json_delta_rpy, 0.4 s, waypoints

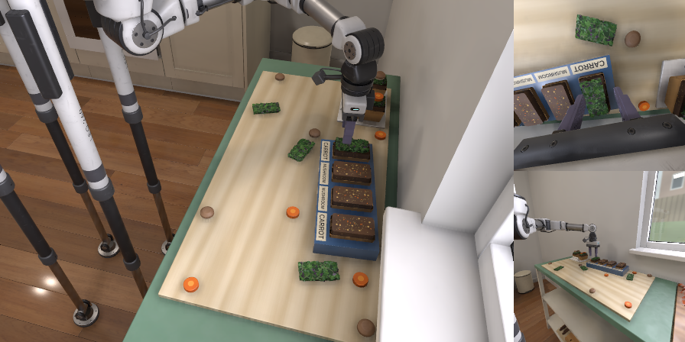R 736 -75 909, 1 0 -100, 10 99 0, 50. Base. Camera 547 -846 1545, -3 70 -71, 100 4 0

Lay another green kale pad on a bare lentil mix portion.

{"arm": {"position": {"x": -111.0, "y": 115.7, "z": -2.3}, "rotation": {"roll": -0.2, "pitch": 0.0, "yaw": 7.0}, "grip": 0.48}}
